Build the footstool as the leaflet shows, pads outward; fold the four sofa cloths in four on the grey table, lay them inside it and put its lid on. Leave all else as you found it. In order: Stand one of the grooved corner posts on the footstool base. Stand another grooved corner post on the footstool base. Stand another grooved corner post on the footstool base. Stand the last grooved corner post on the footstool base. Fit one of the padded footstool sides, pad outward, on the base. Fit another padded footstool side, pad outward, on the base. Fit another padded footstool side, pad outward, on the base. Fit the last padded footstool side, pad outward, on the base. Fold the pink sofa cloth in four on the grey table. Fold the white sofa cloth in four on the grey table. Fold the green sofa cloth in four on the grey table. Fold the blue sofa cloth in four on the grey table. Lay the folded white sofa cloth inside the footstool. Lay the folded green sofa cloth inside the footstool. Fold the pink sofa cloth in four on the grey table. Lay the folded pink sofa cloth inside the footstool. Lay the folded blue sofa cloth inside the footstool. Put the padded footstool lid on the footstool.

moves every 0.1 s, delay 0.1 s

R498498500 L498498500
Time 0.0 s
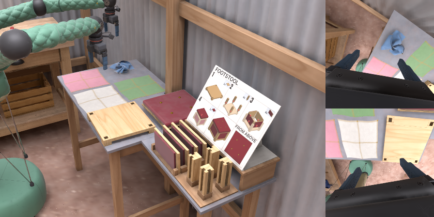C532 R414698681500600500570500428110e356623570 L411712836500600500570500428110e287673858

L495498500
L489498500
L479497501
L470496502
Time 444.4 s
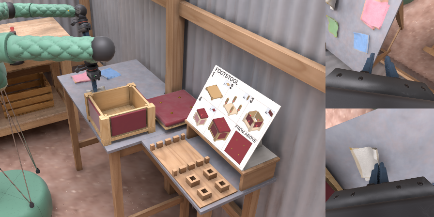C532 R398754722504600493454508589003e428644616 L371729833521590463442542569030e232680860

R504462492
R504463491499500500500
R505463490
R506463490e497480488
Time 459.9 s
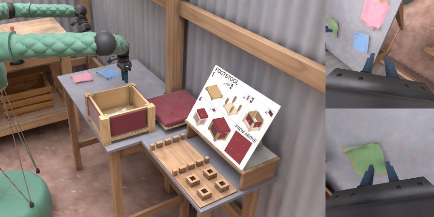C532 R440757748503600494455507589034e428649636 L371729833521590463442542569030e232680860

R496518499e498513514
R497518498500498500500 Le508503499
R498512499
R497510498e499512512
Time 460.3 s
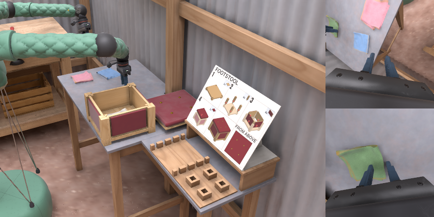C532 R439765748503600493452508587037e428654638 L371729833521590463442542569030e232680860

R499501500 Le508501500
hold
R500497499500500499500
hold
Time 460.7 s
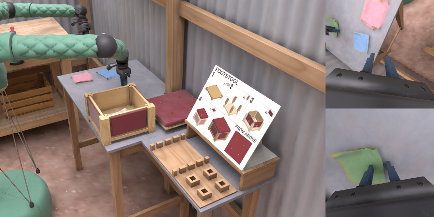C532 R438766748504600493452508587037e428652639 L371729833521590463442542569030e232679861

hold
hold
R500500498
R500502498
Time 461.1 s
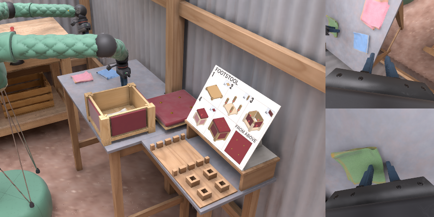C532 R438767748504600493452508587037e428652639 L371729833521590463442542569030e232679861

R500503498
R499502499
R499502499
R499503499500500500494
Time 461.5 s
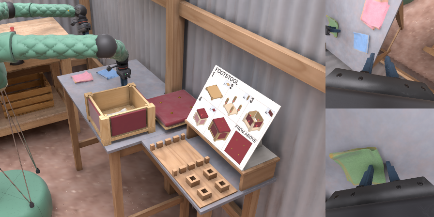C532 R439768748504600493452508587036e428653639 L371729833521590463442542569030e232679861

hold
hold
hold
R500502498500500500494
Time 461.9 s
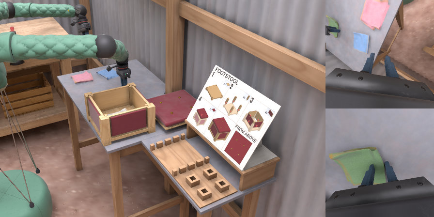C532 R438768748504600493452508587030e428653639 L371729833521590463442542569030e232679861

hold
R500502498
hold
R500502498499500500493
hold
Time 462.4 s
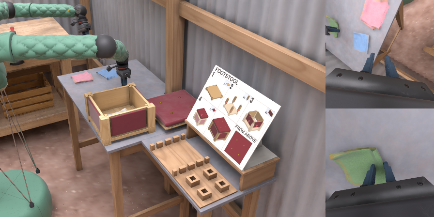C532 R438768748504600493452508587017e428654639 L371729833521590463442542569030e232679861

R500502498500500500494
hold
R499503498500500500496
R499502498
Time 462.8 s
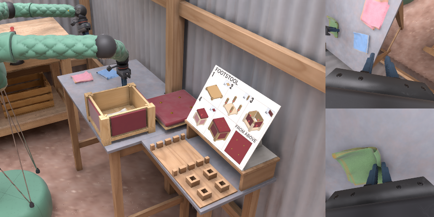C532 R438768748503600493452508587010e428654639 L371729833521590463442542569030e232679861

R500502498500500500495
R500502498500500500495
R500503498
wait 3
R500496498
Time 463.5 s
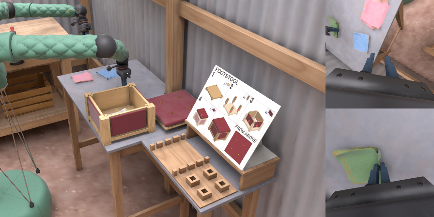C532 R438768748504600493452508587007e428654639 L371729833521590463442542569030e232679861

R500491497
R500484496
R500477496500500499500
R500468495
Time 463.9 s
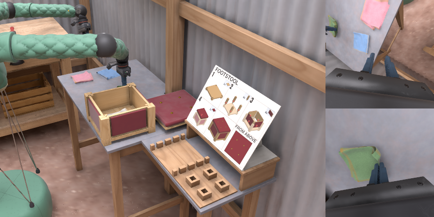C532 R439762747504600493452508587002e428650637 L371729833521590463442542569030e232679861

R500462492
R500461490
R501461490e500483494
R500462489e499480494
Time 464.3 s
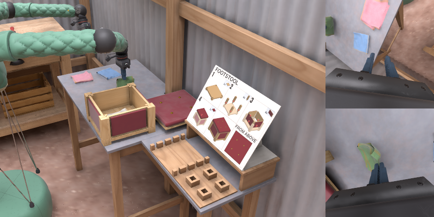C532 R439746744505600493452509587002e428641631 L371729833521590463442542569030e232679861

R501462488499501500500e499483493
R500463487e499488492
R501460488e499486492
R500463487e498485491
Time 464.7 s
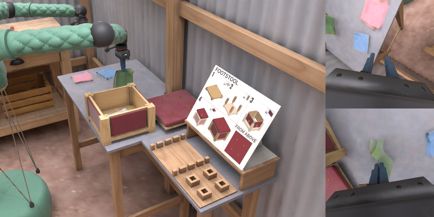C532 R439730739505600492453510588002e428632624 L371729833521590463442542569030e232679861

R500463487
R500465485499501499500
R502467482
R501472477
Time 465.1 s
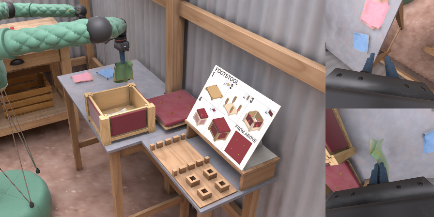C532 R440716733506599491454510588002e426624616 L371729833521590463442542569030e232679861

R501476472
R500480469499500500500
R501482465
R501484463499501500500e495495475
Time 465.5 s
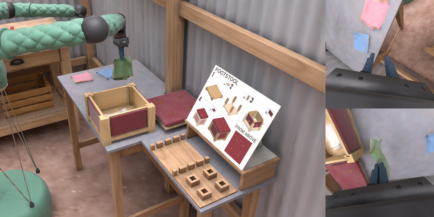C532 R440707721506599491454511588002e424621603 L371729833521590463442542569030e232679861

R501485463499501499500e494494474
R501485462
R501485462499500500500
R501487463498501500500
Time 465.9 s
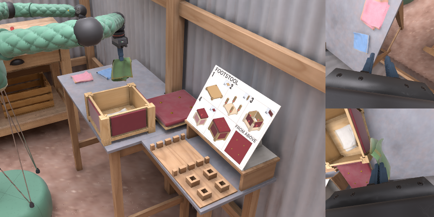C532 R441701705507599490454512588002e420618588 L371729833521590463442542569030e232679861

R501488463
R501491462e491501473
R502493461499500500500
R502495460
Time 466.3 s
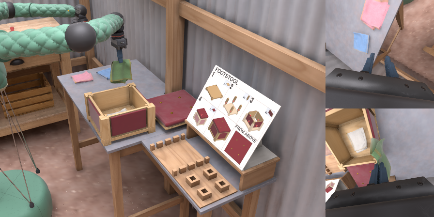C532 R442697689507599488455514588002e415618573 L371729833521590463442542569030e232679861

R502498461499500499500
R502499460
R502499460e488507474
R501499461499500500500e488507476
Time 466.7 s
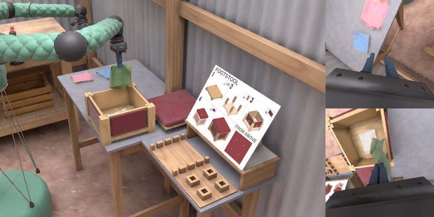C532 R443697673508599487455515588002e409622558 L371729833521590463442542569030e232679861

R501500461e487508475
R502500460499500500500
R502500462
R503505463498500499500
